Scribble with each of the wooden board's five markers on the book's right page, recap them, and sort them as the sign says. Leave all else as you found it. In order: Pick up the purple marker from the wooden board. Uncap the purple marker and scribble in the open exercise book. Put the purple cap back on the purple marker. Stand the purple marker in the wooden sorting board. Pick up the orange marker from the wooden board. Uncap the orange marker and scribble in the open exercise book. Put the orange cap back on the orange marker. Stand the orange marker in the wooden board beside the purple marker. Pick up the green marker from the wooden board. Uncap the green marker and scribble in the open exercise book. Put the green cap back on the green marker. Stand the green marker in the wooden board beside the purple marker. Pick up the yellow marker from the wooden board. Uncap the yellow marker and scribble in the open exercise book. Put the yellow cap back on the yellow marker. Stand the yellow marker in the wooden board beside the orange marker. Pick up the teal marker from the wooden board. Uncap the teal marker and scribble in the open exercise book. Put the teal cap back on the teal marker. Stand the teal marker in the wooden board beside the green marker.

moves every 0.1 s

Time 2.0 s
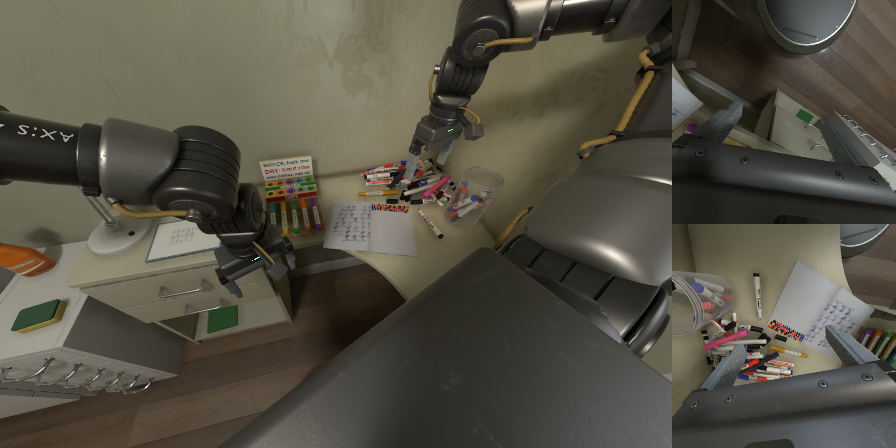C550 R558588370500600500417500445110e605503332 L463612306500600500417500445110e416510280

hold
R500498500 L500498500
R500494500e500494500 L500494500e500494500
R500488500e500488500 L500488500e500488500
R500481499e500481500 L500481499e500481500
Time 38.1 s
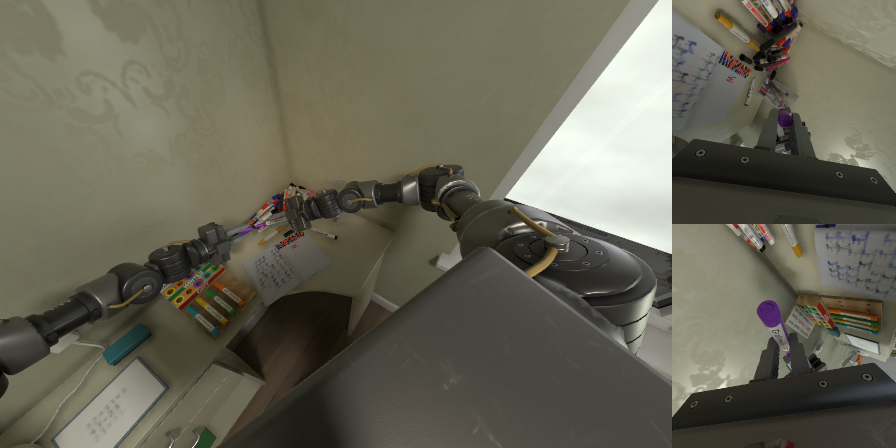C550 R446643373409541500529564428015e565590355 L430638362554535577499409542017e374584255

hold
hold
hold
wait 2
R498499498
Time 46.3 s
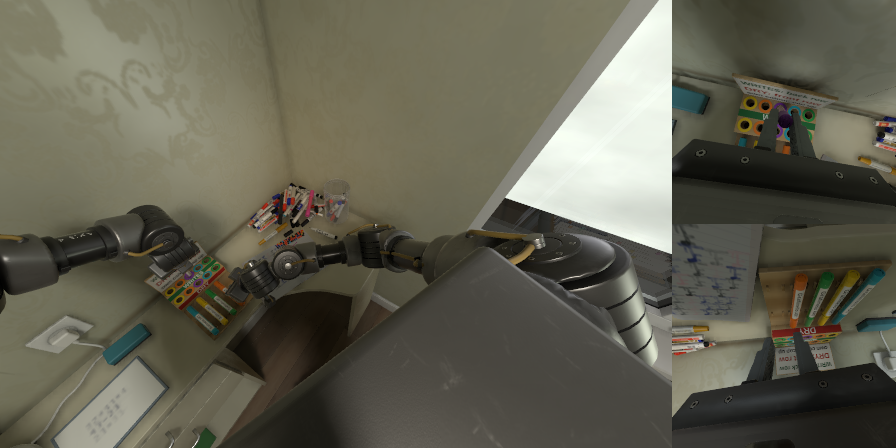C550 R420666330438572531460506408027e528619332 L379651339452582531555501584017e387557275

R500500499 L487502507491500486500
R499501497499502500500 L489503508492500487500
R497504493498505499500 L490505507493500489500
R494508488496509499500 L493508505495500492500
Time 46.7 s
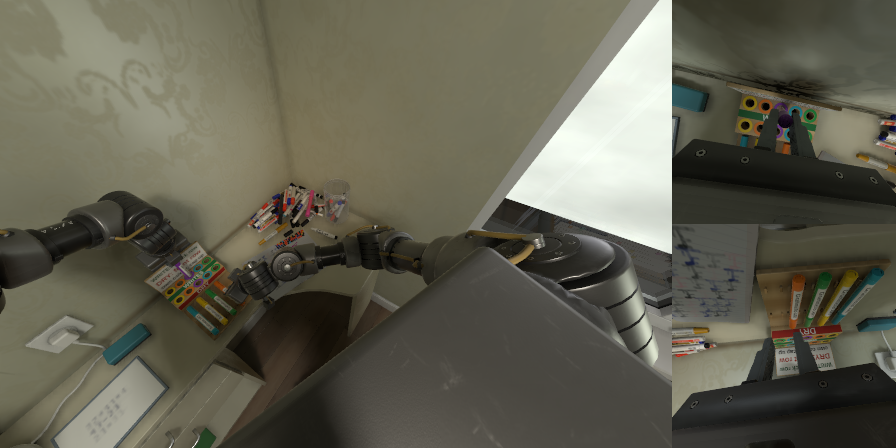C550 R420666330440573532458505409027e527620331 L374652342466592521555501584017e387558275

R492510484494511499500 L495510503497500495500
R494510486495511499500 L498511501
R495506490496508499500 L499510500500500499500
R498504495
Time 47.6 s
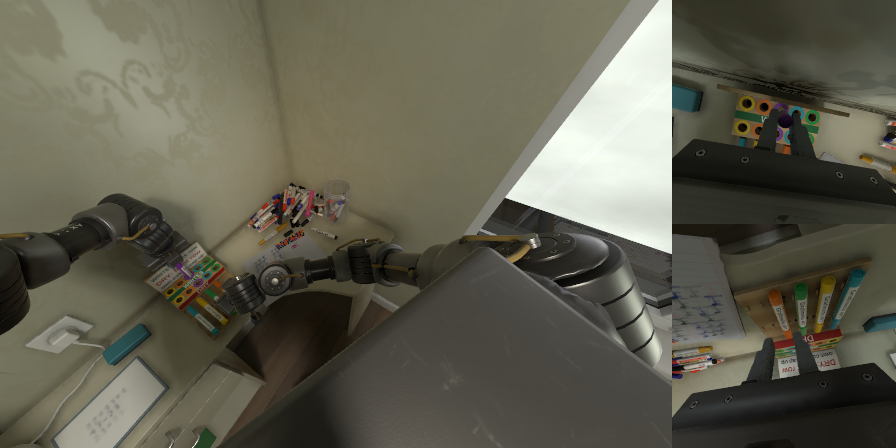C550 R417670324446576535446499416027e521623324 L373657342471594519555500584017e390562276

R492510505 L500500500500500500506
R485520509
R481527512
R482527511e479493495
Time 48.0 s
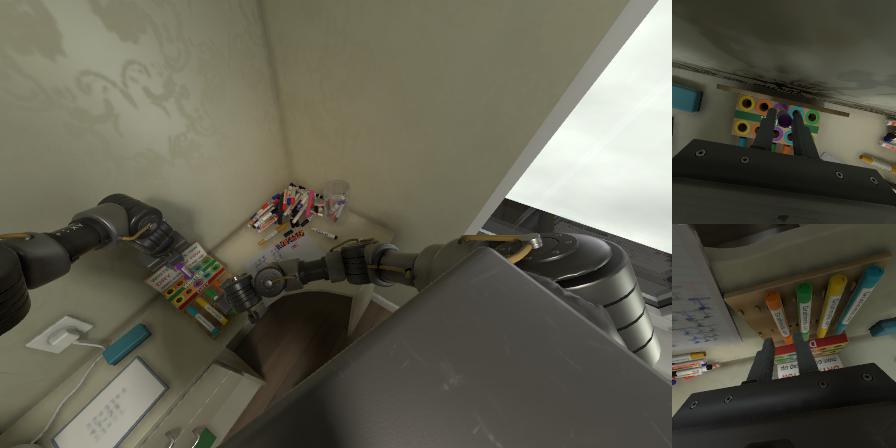C550 R412677327446576535446500416027e517622323 L373657342471594519555500584023e390562276

R486521509 L500499499
R491514505 L501495499
R497509502500500500473 L503489498
R499503500 L505480497
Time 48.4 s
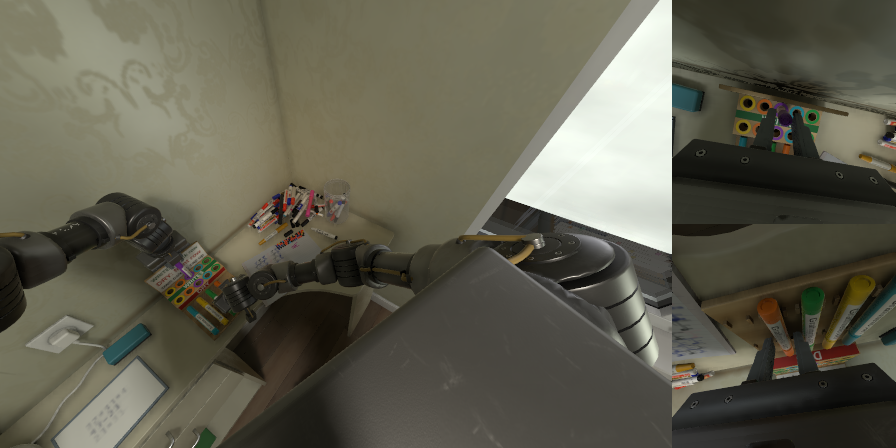C550 R408684329446576535446500416027e512620321 L373655342471594519555500584023e389561276

R500501500 L506475496
L505477496
L503484497
L502492499
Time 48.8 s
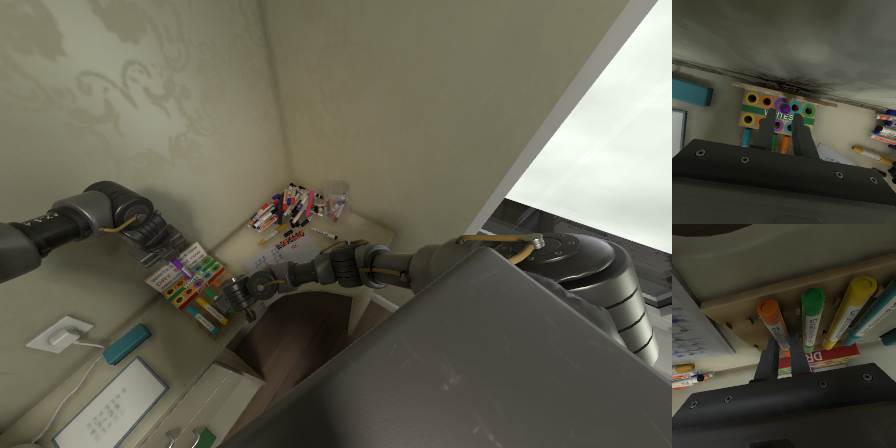C550 R408684330446576535446500416015e511620321 L375647341471594519555500584023e386555274

L501497500
hold
hold
hold
R501494499 L503500501502500499511
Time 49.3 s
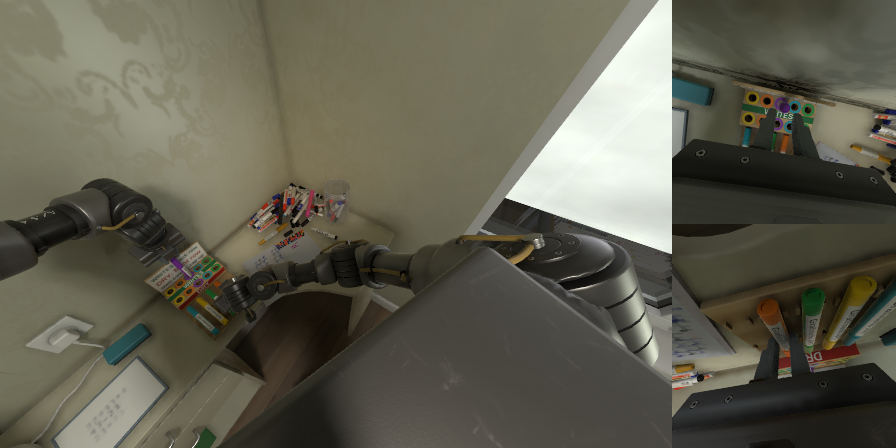C550 R408684330446576535446500416015e512620321 L375646341471594519555500584023e386554274

R503486499 L506499502504500497500
R507473503503497501500 L512498504508500493500
R512466508506493502500 L516496506512500490500
R517466516509488503500 L521495508515500488500
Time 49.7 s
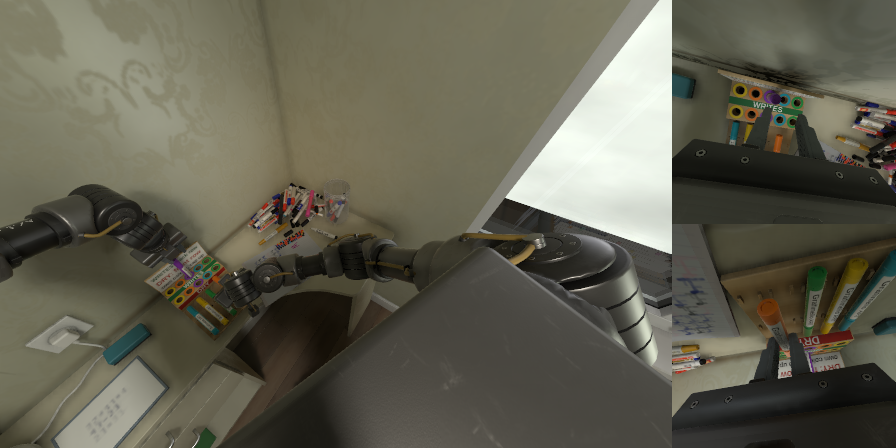C550 R411674331442574535451503413015e516620325 L380645343480593530554485583034e381554270

R519471521511485503500e530483535 L523494508516500488500
R520476525512483504500e532479537 L524494509516500487500
R519479525512483504500 L523494509516500487500e479508476
R519480526512483504500 L523494508516500486500
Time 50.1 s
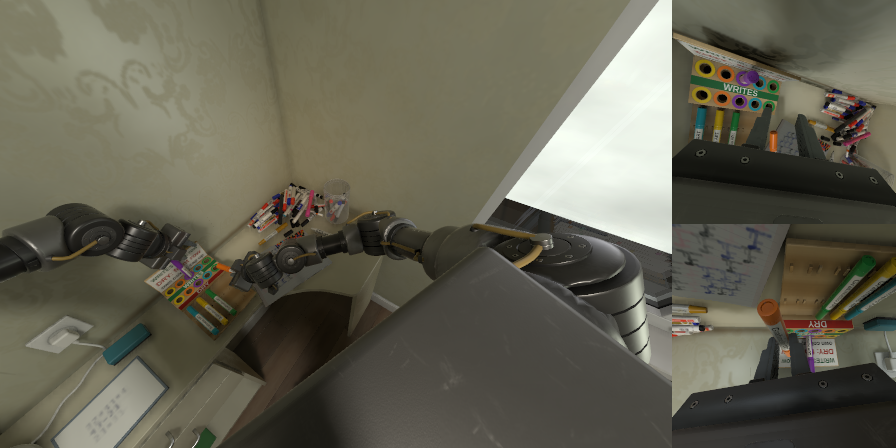C550 R419664340432565532470516406015e528613339 L389643346495587549549460577034e372557261

R518480525512483504500 L523493507515500485500
R519480525513483504500 L524492507514501484500
R519480524513483505500 L524493508513502484500
R520480524513483505500 L524493507512503484500
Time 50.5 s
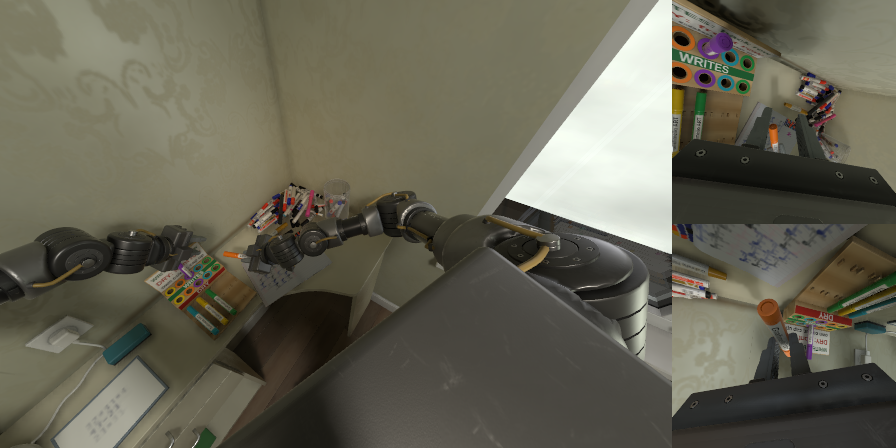C550 R426656350421556526491531405015e541605348 L398640349513576564539437567034e366563253

R519480524512483504500e530477517 L524493507511503483500
R519480524512483504500e528475516 L524492506510503482500
R519480523512483504500 L524492506510504482500
R520481523512483504500 L523492505509505482500
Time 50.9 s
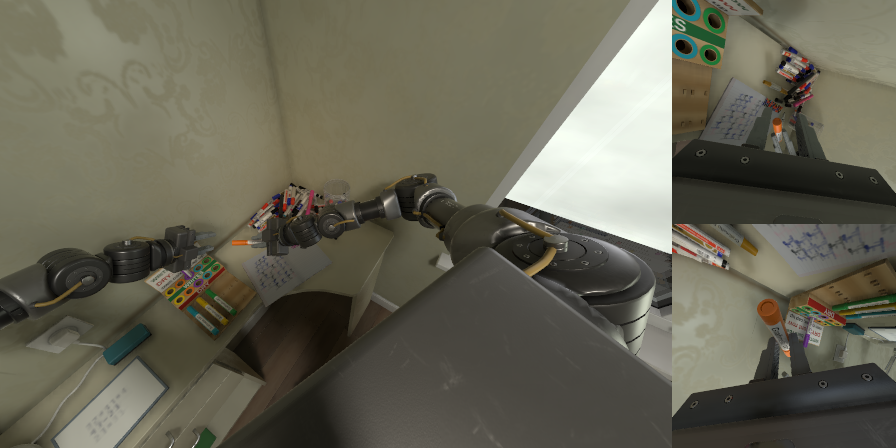C550 R434649359414548516510546412015e553596354 L408638351532562572525421556034e364571247

R520481523512483504500 L524492505508505482500
R520481523512483504500 L524492505508505481500
R519482521512484504500 L525493506508505481500
R514486516509488503500 L528495509507505483500
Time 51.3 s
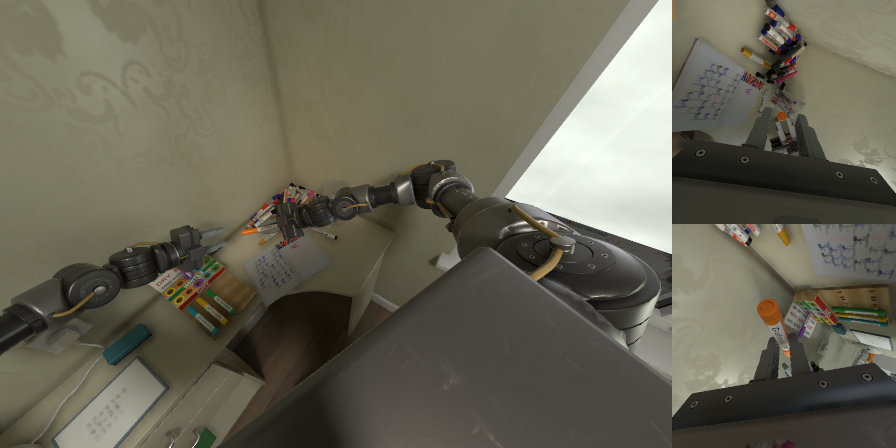C550 R441642367409542504525560424015e561589357 L417635354550544574508412547034e365580244

R509491511506492502500 L530497512506504486500
R504496505 L527500513504503491500
L520503511
L511502506
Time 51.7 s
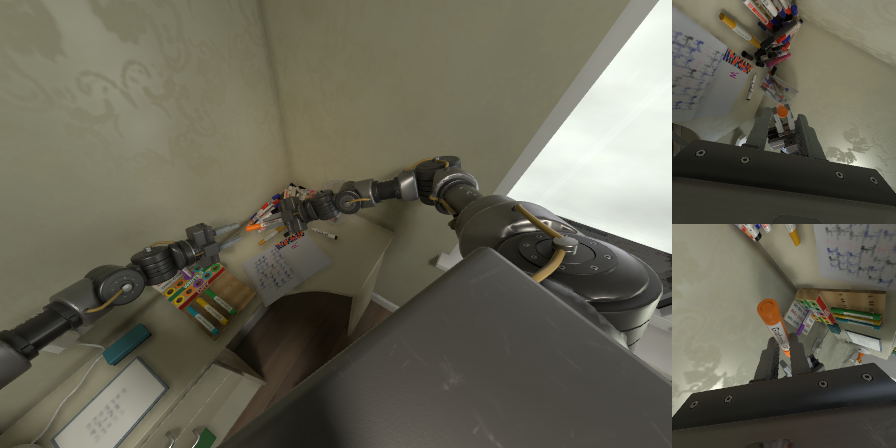C550 R443640369409541501528563428015e563586357 L426635358557535574500410543034e371587248

R500499499 L504501502
hold
hold
hold
hold
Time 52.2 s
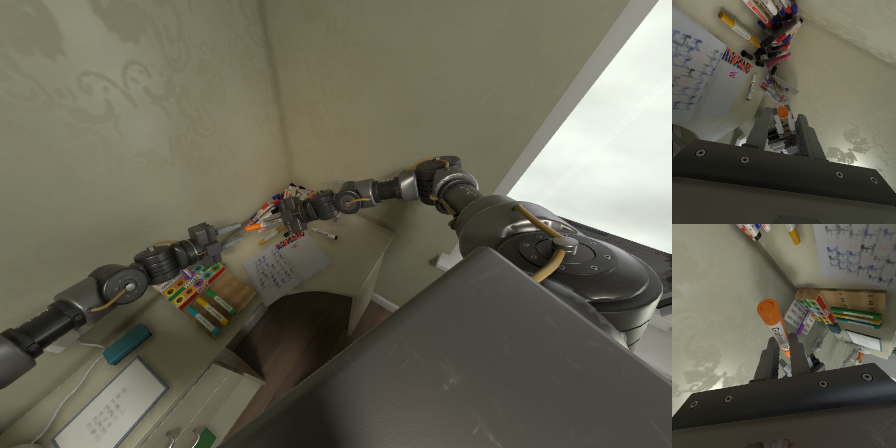C550 R443640369409541501528563428015e563586358 L427635358557535574500410543034e372588249

L504501503e502498504
L508502506e505499507
L515504510e511503513
L520507513e515506515
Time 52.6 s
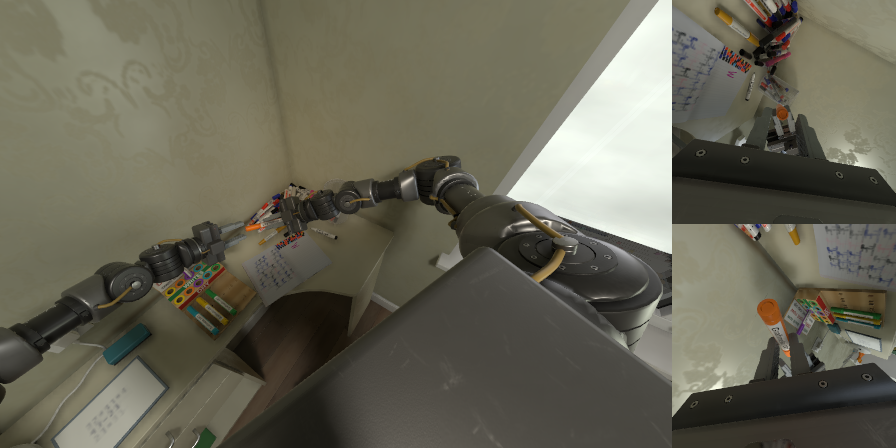C550 R443640369409541501528563428015e563586358 L430636360557535574500410543034e374588252

L518507512
L513505509500500499500
L506502504
hold
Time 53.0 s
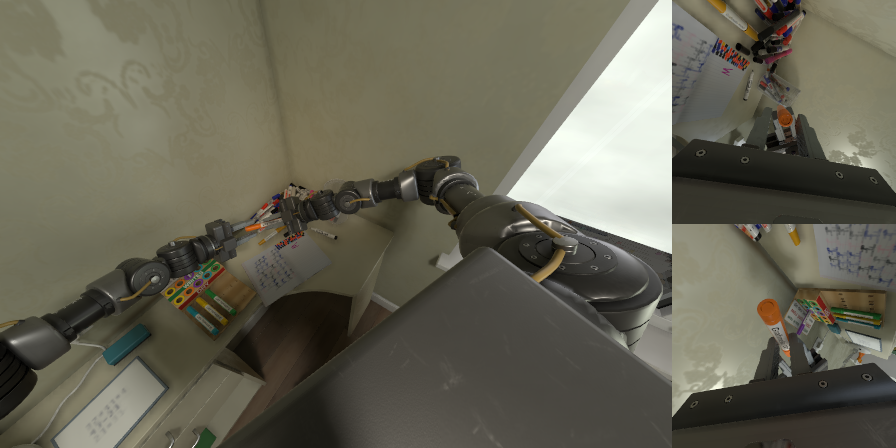C550 R443640369409541501528563428015e563586357 L435638364558535574499410543034e378590256

hold
L500500500500500500466
hold
hold
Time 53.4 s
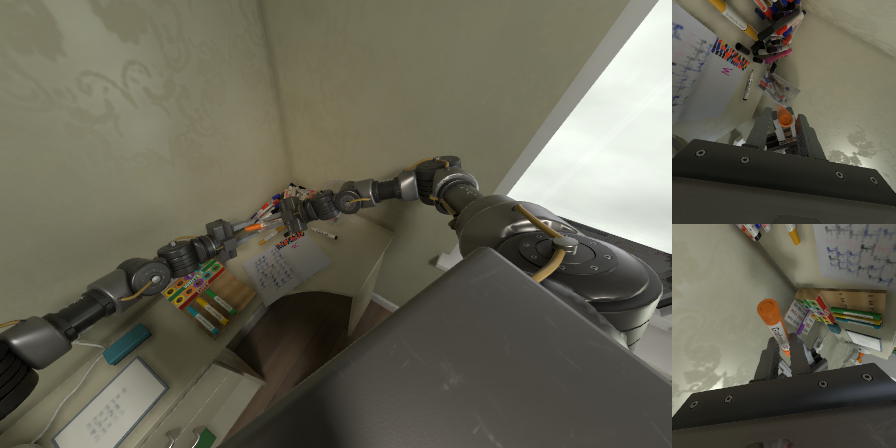C550 R443640369409541501528563428015e563586358 L435638364558535574499410543030e378590256

hold
hold
hold
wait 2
R504501502
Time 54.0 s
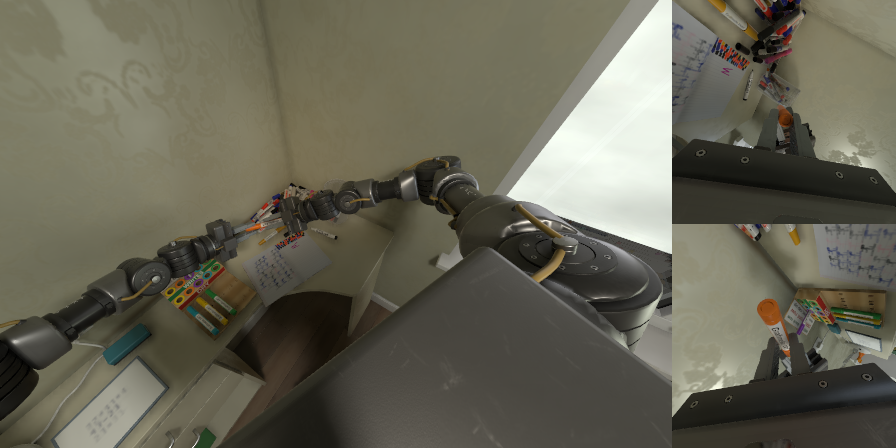C550 R443640369409541501528563428015e563586358 L435638364558535574499410543017e378590256

R509503505
R516505511
R524508516501500499500
R527509517503498499500e515493500
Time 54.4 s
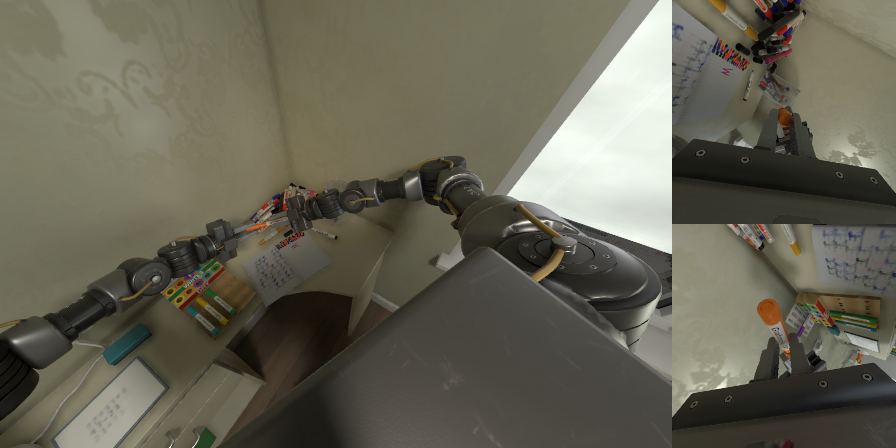C550 R448642372409541501528563428015e567586357 L435638364557535574499410543017e378590256

R527512517507497497500
R520512512512495494500
R511511505516493492500
R504510500517492491500 L500502499499500502500
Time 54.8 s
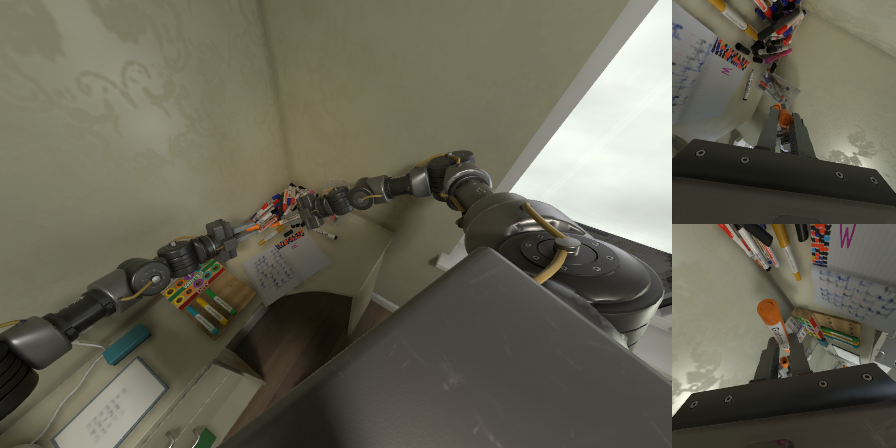C550 R456646377412547501537571439015e570583358 L435638364558535574499410543017e378590256

R502510499518492491500 L500506498498500503500
R502510499518492491500 L501511497497500506500
R504510500518492490500 L502517495495500508500
R504510500518492490500 L502520495494500509500
